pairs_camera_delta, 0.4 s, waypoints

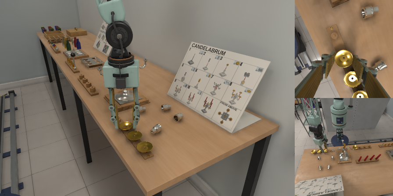R -85 93 844, 2 89 45, 100 -2 -1, 55. Base. Camera 507, -2 -89 -45

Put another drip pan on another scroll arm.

position x=-2 y=-17 z=-7 rotation rx=+0.0 ry=+0.2 rz=+0.1 grip=-10
